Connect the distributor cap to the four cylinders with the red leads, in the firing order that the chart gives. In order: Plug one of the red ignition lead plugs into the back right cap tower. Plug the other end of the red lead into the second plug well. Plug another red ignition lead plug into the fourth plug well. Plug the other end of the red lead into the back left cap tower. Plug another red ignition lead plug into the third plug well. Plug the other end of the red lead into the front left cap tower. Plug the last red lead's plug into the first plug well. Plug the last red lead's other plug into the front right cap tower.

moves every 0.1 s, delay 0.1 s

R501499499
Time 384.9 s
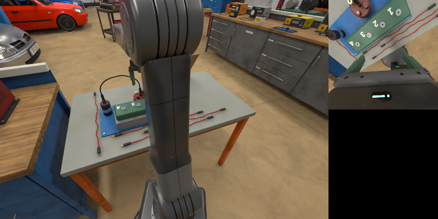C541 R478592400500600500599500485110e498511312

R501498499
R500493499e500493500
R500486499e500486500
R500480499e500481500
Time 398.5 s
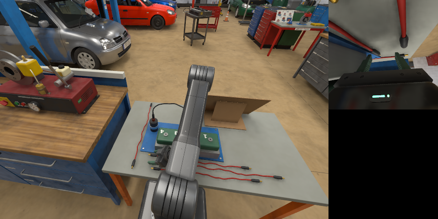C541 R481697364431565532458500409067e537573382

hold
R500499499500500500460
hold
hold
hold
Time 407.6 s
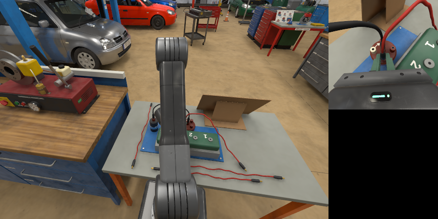C541 R534670411559569542559498419015e506542366

hold
hold
hold
hold
hold
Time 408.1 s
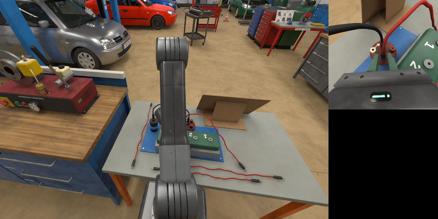C541 R534670411560568542559498419025e506541366

hold
hold
R495494496
R490488492
R485480484498500500500
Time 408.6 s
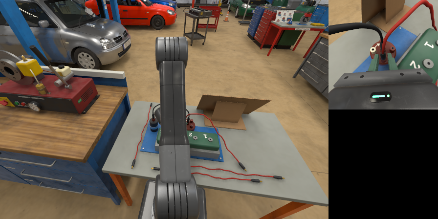C541 R533669411560569542559498419025e505541365

R486476478494499500500
R500482473487496500500
R518493471479494501500
R530500473477492502500
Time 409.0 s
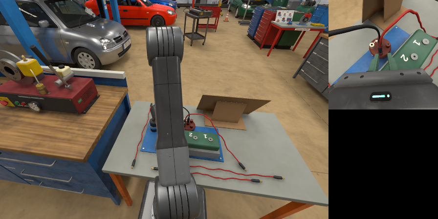C541 R529661403559572537562490422025e501532355

R533502476478491503500
R536501479479491503500
R538501482480491503500
R540500483482490502500
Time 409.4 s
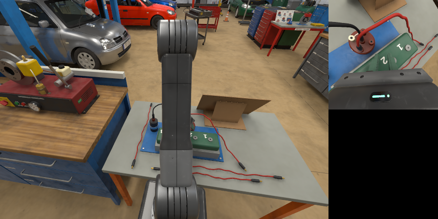C541 R545661391551585516573467440025e511527349

R541499482483490502500
R542497481484491503500
R543497481484491503500
R543498481484489504500
